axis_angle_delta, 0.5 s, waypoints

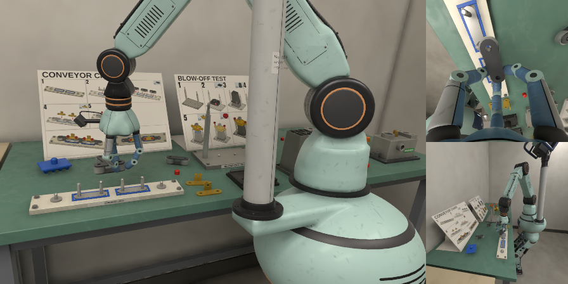R 266 394 80, 6 -2 -100, 73 -68 6, 21, tips 0 -19 146, 18 10 146, -14 8 145. Base. Camera -490 492 394, 86 -40 -31, -40 -91 7

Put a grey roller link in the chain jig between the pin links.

position: -2.3 -0.1 -0.9; rotation: 0.95 -0.15 -0.29 2.4; gripper: 0.6; thumb: 0.1 2.4 -1.3; index: -2.7 -1.8 -1.9; middle: 2.3 -1.5 -1.6
base: 0.0 0.0 0.0
